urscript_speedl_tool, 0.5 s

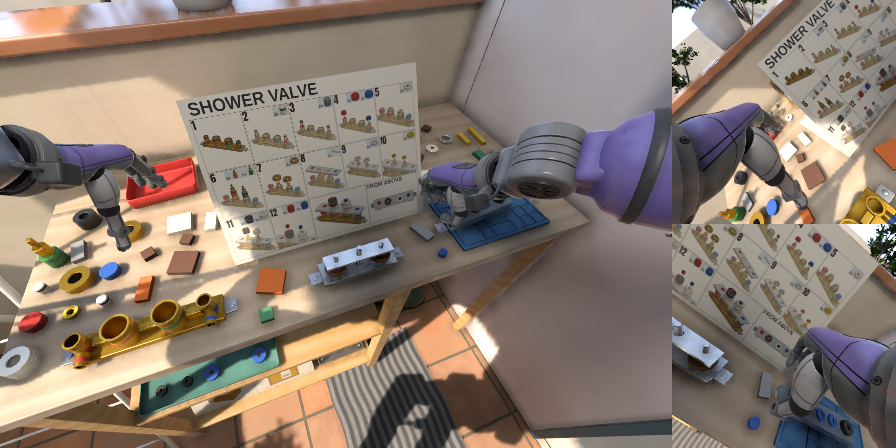R 190 406 349, 0 100 0, -39 0 92, 20, tips 17 22 106, 17 71 108, 7 44 74, -10 40 65. L -285 308 271, 0 100 0, 0 0 -100, 96, tips 15 12 123, 21 -106 124, 4 -106 125, -13 -107 122. Base. Head 0 52. Camera 486, 0 78 62, 100 0 0

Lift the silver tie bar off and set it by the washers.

speedl(in_tool([0.224, -0.010, 0.001, 0.00, 0.01, 0.08]), a=5) # right
rq_move(201) # right
set_thumb([0.000, 0.000, 0.000]) # right
set_index([0.000, 0.000, 0.000]) # right
set_middle([0.000, 0.000, 0.000]) # right
set_ring([0.000, 0.000, 0.000]) # right
speedl(in_tool([0.000, 0.000, 0.000, 0.00, 0.00, 0.00]), a=5) # left
rq_move(0) # left
set_thumb([0.000, 0.000, 0.000]) # left
set_index([0.000, 0.000, 0.000]) # left
set_middle([0.000, 0.000, 0.000]) # left
set_ring([0.000, 0.000, 0.000]) # left
set_base([0.000, 0.000, 0.000])
set_head([0.00, 0.00])
